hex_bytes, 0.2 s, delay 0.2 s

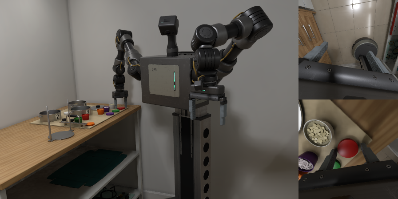R -235 493 2106, 0 100 0, 86 0 51, 68. L 192 285 975, 0 100 0, -73 0 69, 110. Base. Camera 1368, -1 21 98, 100 4 0

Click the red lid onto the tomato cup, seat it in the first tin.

800800800800800800968800800800800800800000800800800
